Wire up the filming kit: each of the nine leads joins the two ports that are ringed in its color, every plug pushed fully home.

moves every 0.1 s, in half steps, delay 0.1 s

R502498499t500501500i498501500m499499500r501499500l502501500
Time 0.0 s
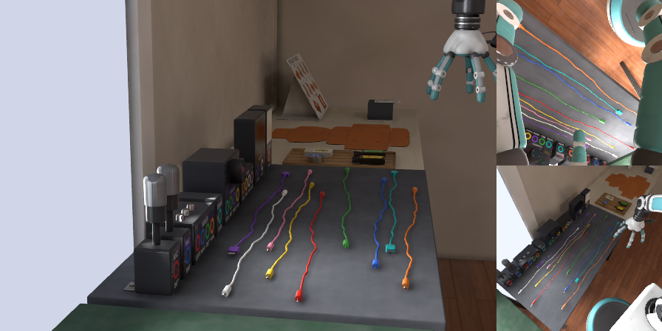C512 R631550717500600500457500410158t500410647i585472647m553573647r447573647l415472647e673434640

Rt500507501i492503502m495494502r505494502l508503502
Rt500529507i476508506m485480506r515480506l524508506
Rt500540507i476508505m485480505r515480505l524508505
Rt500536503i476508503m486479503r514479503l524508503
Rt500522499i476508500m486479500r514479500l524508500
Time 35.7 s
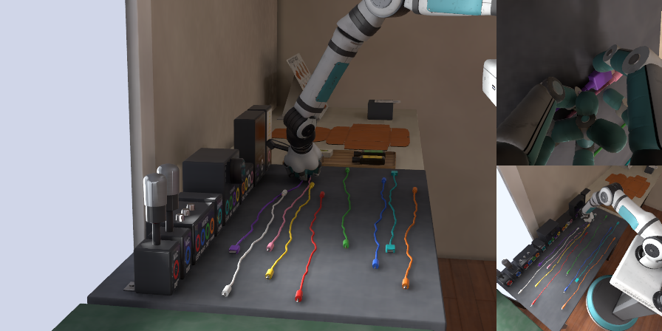C512 R542623797510577564598480509027t500512627i535489646m522530646r514491606l521508583e587493723

Ri488504500m493490500
hold
Ri491503498m495492498
Ri489505496m493489496
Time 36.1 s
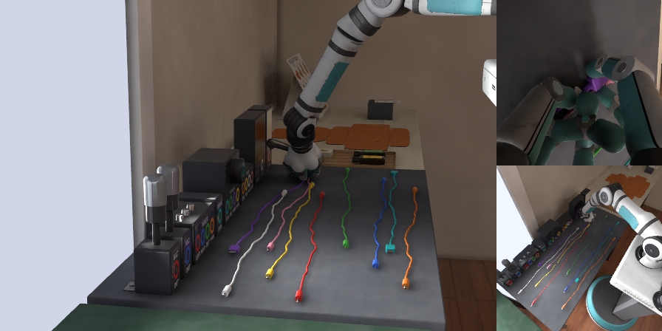C512 R542622797510576564598480509021t500512627i525491648m516522648r514491606l522508582e587493723

Rt500516476i487506495m491486494
Ri487508493m491484492
Ri489510492m493483491
Rt500516475i491512492m496482491
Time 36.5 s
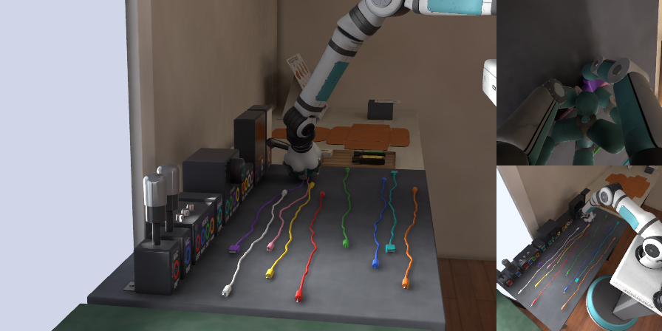C512 R542622797510576564598480509019t500512627i520491647m511520647r514491606l522508582e587493723

hold
hold
Rt500515473i506505502m506498500
R501500496t500515476i508507504m508497500
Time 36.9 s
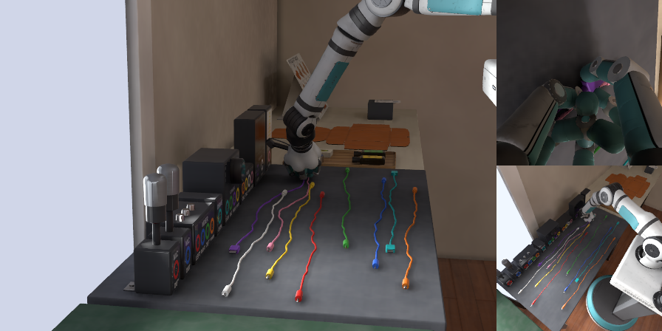C512 R542622797510576564598480509018t500513627i518490645m510519647r514491606l522508582e587493723

R501482494i510510504m510496499
R501462494i505512501m508493498
R501454486500494500500i497511498m503490497
R504458479500486500500t500515474i492510496m497486496
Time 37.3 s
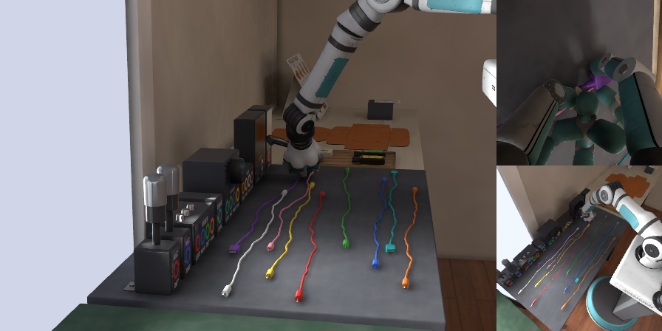C512 R542617796509576564598480510023t500513627i531494651m519522648r514491606l522508582e587486722

R504468479500476500500
R505480481502468500500
R506488480502466500500
R506492480500464502500
